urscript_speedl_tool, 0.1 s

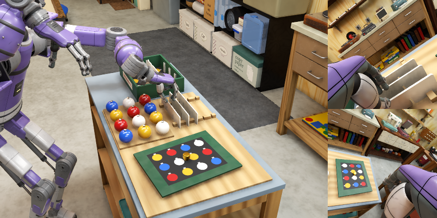R -278 417 905, 0 100 0, 96 0 -29, 96, tips 15 -12 123, 21 106 124, 4 106 125, -13 107 122. L 7 731 1247, 19 98 7, -92 20 -34, 15, tips 15 -32 125, 24 -62 126, 6 -62 126, -10 -40 66. Base. Camera 825, -1 53 85, 100 2 0

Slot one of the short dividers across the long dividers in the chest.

speedl(in_tool([0.000, 0.000, 0.000, 0.00, 0.00, 0.00]), a=5) # right
rq_move(0) # right
set_thumb([0.000, 0.000, 0.000]) # right
set_index([0.000, 0.000, 0.000]) # right
set_middle([0.000, 0.000, 0.000]) # right
set_ring([0.000, 0.000, 0.000]) # right
speedl(in_tool([-0.001, 0.016, 0.078, 0.00, 0.00, 0.00]), a=5) # left
rq_move(214) # left
set_thumb([0.000, 0.000, 0.000]) # left
set_index([0.000, 0.000, 0.000]) # left
set_middle([0.000, 0.000, 0.000]) # left
set_ring([0.000, 0.000, 0.000]) # left
set_base([0.000, 0.000, 0.00])
